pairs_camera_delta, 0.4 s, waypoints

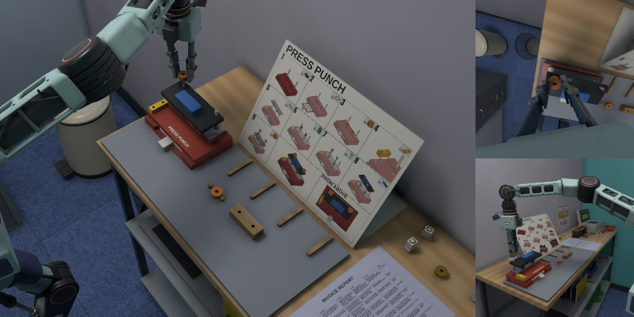R -139 -222 1439, 0 65 76, 92 29 -25, 28. Base. Camera 1117, 0 -64 -76

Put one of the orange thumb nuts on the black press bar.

position x=-1 y=+2 z=+5 rotation rx=+0.2 ry=-0.8 rz=-0.9 grip=-4 | base forward=+0 left=+0 turn_left=+0.0
